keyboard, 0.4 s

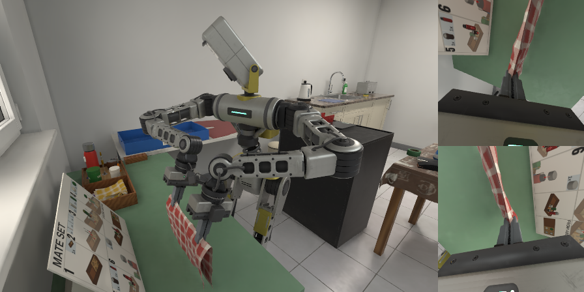R -152 435 613, -28 94 -17, -80 -33 -50, 2. L -53 436 453, -28 94 -17, 80 33 49, 2. Base. Camera 592, 0 35 94, 100 1 0

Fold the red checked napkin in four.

R> a46 f4 w13 k3 j5 x2 L> a47 f4 w12 k3 j5 z3
